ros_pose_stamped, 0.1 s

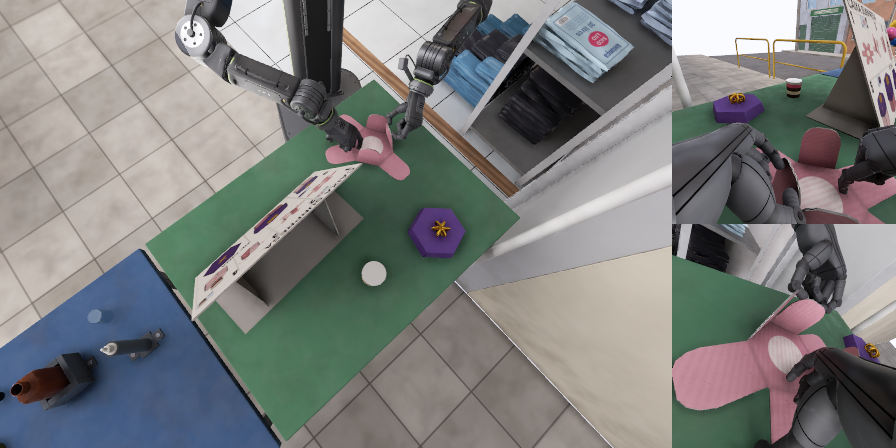R 537 -68 811, -1 -2 -100, 50 87 -2, 46, tips 13 0 101, 12 80 102, 5 36 62, -8 34 55, -18 33 50. L 559 52 865, 0 -66 -75, -100 -1 1, 13, tips 14 -21 90, 14 -56 91, 5 -37 56, -8 -35 50, -18 -34 45. Base. Camera 1005 -240 1652, -27 10 -96, 26 96 2
right_pose: {position: {x: 0.5366, y: -0.0684, z: 0.8112}, orientation: {x: -0.257, y: -0.966, z: 0.011, w: 0.002}}
right_gripper: {position: 0.0456}
right_thumb: {thumb_x: 0.0127, thumb_y: 0.0002, thumb_z: 0.1013}
right_index: {index_x: 0.0122, index_y: 0.0804, index_z: 0.1017}
right_middle: {middle_x: 0.0053, middle_y: 0.0364, middle_z: 0.0623}
right_ring: {ring_x: -0.0081, ring_y: 0.0337, ring_z: 0.0551}
right_little: {little_x: -0.0182, little_y: 0.0327, little_z: 0.0501}
left_pose: {position: {x: 0.5594, y: 0.0519, z: 0.8646}, orientation: {x: 0.665, y: -0.659, z: 0.248, w: 0.249}}
left_gripper: {position: 0.0132}
left_thumb: {thumb_x: 0.0137, thumb_y: -0.0207, thumb_z: 0.0903}
left_index: {index_x: 0.0144, index_y: -0.0563, index_z: 0.0907}
left_middle: {middle_x: 0.0054, middle_y: -0.0367, middle_z: 0.0558}
left_ring: {ring_x: -0.0082, ring_y: -0.0354, ring_z: 0.0497}
left_little: {little_x: -0.0184, little_y: -0.0343, little_z: 0.0446}
base: {forward: 0.0000, left: 0.0000, turn_left: 0.000}

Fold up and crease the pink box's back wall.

right_pose: {position: {x: 0.5383, y: -0.0682, z: 0.8098}, orientation: {x: -0.258, y: -0.966, z: 0.012, w: 0.003}}
right_gripper: {position: 0.0484}
right_thumb: {thumb_x: 0.0126, thumb_y: -0.0004, thumb_z: 0.1012}
right_index: {index_x: 0.0115, index_y: 0.0855, index_z: 0.1015}
right_middle: {middle_x: 0.0053, middle_y: 0.0371, middle_z: 0.0620}
right_ring: {ring_x: -0.0082, ring_y: 0.0341, ring_z: 0.0550}
right_little: {little_x: -0.0181, little_y: 0.0328, little_z: 0.0501}
left_pose: {position: {x: 0.5612, y: 0.0522, z: 0.8633}, orientation: {x: 0.665, y: -0.659, z: 0.247, w: 0.250}}
left_gripper: {position: 0.0103}
left_thumb: {thumb_x: 0.0135, thumb_y: -0.0228, thumb_z: 0.0894}
left_index: {index_x: 0.0144, index_y: -0.0543, index_z: 0.0907}
left_middle: {middle_x: 0.0054, middle_y: -0.0367, middle_z: 0.0566}
left_ring: {ring_x: -0.0083, ring_y: -0.0347, ring_z: 0.0502}
left_little: {little_x: -0.0182, little_y: -0.0344, little_z: 0.0445}
base: {forward: 0.0001, left: -0.0001, turn_left: 0.000}
